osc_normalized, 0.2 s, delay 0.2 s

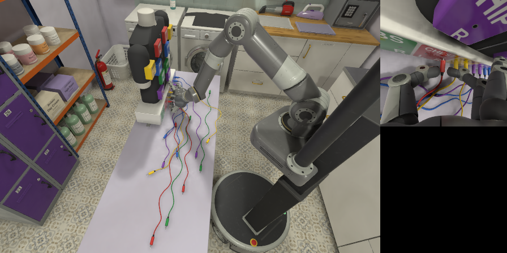R 700 235 50, 72 15 -68, 63 -56 55, 14, tips 0 -20 158, 30 116 165, 0 17 161, -30 118 163. Base. Camera -99 689 887, 51 -39 -76, -58 -82 3

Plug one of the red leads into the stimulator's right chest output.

[-0.002, -0.028, -0.030, 0.022, -0.024, -0.012, 0.82, 0.000, 0.000, 0.000, 0.000, 0.012, -0.010, 0.000, 0.000, 0.000, 0.000, 0.000, 0.000, 0.000, 0.000, 0.000]
